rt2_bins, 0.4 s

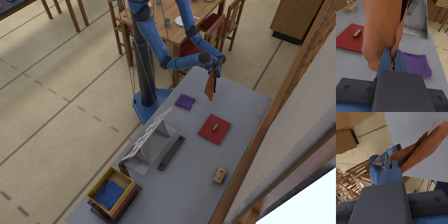R 560 -63 369, 16 60 -79, -10 -78 -61, 2. L 529 -32 177, 10 -96 -25, -99 -10 0, 10. Base. Camera 947 -1230 1531, -32 48 -82, 83 55 0

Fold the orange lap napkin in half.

0 128 128 128 128 128 128 251 127 128 128 128 129 128 242 128 128 128
